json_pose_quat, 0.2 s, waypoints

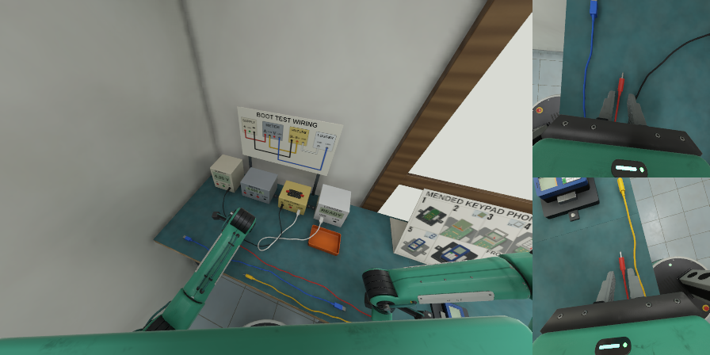R 211 -388 49, -21 -38 -90, -88 48 0, 24. L 510 140 50, 21 36 -91, 87 -50 1, 24. Base. Camera 135 -5 775, 71 -2 -70, -3 -100 0
{"right": {"position": [0.211, -0.388, 0.049], "rotation": [0.190, 0.498, -0.839, 0.113], "gripper": 0.024}, "left": {"position": [0.510, 0.140, 0.050], "rotation": [0.103, -0.845, -0.490, -0.185], "gripper": 0.024}, "base": [0.000, 0.000, 0.000]}

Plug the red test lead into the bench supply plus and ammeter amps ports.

{"right": {"position": [0.208, -0.392, 0.042], "rotation": [0.191, 0.494, -0.841, 0.112]}, "left": {"position": [0.513, 0.146, 0.043]}}
